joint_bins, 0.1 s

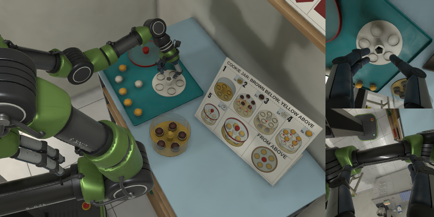R joints -5 79 126 -4 115 2, 276 -196 1496, 0 0 -100, 100 0 0, 126, tips 0 -75 146, 12 74 147, -12 74 147. L joints 27 36 57 38 -81 105, 663 445 902, 0 0 -100, 70 -71 0, 44, tips 0 31 145, 12 -30 147, -12 -30 147. Torso joints 685. Base. Camera 501 -460 2037, 8 54 -84, 99 -17 -2

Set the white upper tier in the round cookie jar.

128 128 128 128 128 128 255 128 128 128 128 128 128 128 128 128 128 128 124 128 131 126 89 128 128 128 128 128 128 128 128 128 128 128 128 128
